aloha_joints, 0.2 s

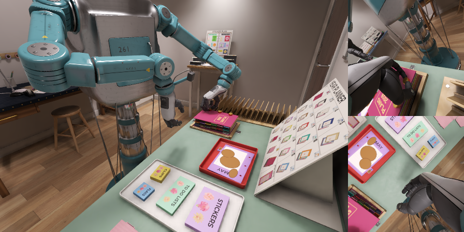R joints 67 26 -86 103 71 -74 154, 389 3 131, -15 77 -62, 12 -61 -79, 30, tips 15 24 125, 21 70 126, 4 69 126. L joints 32 52 -47 90 94 -78 -93, 356 270 50, 1 0 -100, 38 93 0, 5, tips 19 -32 106, 18 -60 108, 7 -45 62. Torso joints 387. Base. Camera 794 -447 427, -63 65 -44, 72 69 -2
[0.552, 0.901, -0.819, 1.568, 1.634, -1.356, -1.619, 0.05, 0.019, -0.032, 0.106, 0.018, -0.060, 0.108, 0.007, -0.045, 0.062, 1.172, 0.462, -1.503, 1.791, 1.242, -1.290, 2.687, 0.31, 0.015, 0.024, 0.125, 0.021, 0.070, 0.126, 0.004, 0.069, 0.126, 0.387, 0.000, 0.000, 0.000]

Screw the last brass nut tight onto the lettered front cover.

[0.721, 0.786, -0.965, 1.443, 1.587, -1.616, -1.966, 0.00, 0.018, -0.038, 0.104, 0.020, -0.052, 0.104, 0.007, -0.045, 0.062, 1.170, 0.463, -1.503, 1.789, 1.243, -1.287, 2.684, 0.31, 0.015, 0.024, 0.125, 0.021, 0.069, 0.126, 0.004, 0.070, 0.126, 0.387, 0.000, 0.000, 0.000]
